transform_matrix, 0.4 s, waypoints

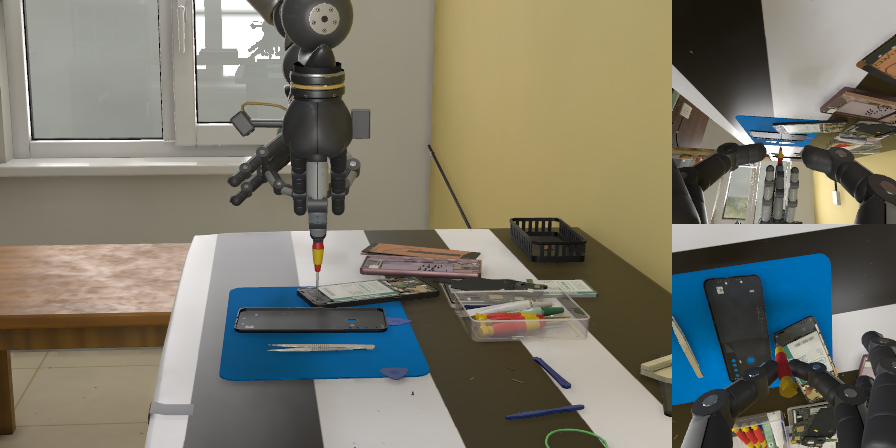R 351 40 801, 1 9 -100, 4 100 9, 5, tips 0 -13 144, 23 78 145, 0 11 146, -23 78 145. L 348 270 788, 0 -71 -71, 100 0 0, 29, tips 0 24 129, 23 -102 129, 0 -23 131, -23 -103 129. Base. Camera 321 -1054 1051, 4 97 -22, 100 -4 0
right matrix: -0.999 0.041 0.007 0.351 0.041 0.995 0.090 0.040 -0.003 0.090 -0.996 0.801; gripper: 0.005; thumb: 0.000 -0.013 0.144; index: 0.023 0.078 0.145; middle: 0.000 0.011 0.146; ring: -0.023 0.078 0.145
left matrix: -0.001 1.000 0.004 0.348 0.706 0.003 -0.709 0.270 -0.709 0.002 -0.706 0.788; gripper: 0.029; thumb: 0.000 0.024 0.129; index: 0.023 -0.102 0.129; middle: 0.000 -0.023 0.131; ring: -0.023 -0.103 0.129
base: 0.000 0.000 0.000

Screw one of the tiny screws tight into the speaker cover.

right matrix: -0.988 0.155 0.017 0.351 0.156 0.984 0.087 0.039 -0.003 0.088 -0.996 0.806; gripper: 0.000; thumb: 0.000 0.006 0.135; middle: 0.000 -0.018 0.129
left matrix: -0.001 1.000 0.004 0.348 0.706 0.003 -0.708 0.270 -0.708 0.002 -0.706 0.788; index: 0.023 -0.102 0.130
